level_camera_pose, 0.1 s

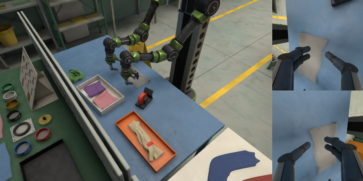R -170 872 1118, 40 87 27, 72 -49 49, 36, tips 0 -27 145, 12 26 147, -12 26 147. L -45 875 954, 38 87 32, -66 50 -57, 39, tips 0 28 145, 12 -27 146, -12 -27 146. Base. Camera 944, -2 72 69, 100 3 0
R458718530540587527572451549036t500500500i500500500m500500500 L489719488538587532434550443039t500500500i500500500m500500500 B500500500

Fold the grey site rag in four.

R461716533534591523576459551037 L489718490532590530436543436045t500504500i500496500m500496500
